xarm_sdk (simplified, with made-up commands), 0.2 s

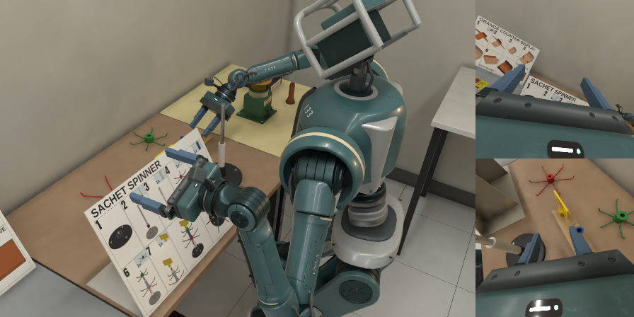R 509 -175 124, 35 70 -62, 90 -44 1, 55. L 338 416 404, 98 -16 -7, -13 -95 29, 110. Base. Camera -59 1085 1004, 26 -77 -58, -93 -35 5
right.set_servo_cartesian([509.5, -175.3, 123.6, 179.3, -51.5, 64.6])
right.set_gripper_position(425)
left.set_servo_cartesian([337.6, 416.2, 404.5, 103.7, -72.8, 67.7])
left.set_gripper_position(850)
base.move(0.0, 0.0, 0.0)

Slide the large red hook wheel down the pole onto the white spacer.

right.set_servo_cartesian([509.3, -175.3, 123.5, 179.3, -51.5, 64.6])
base.move(0.0, 0.3, 1.1)
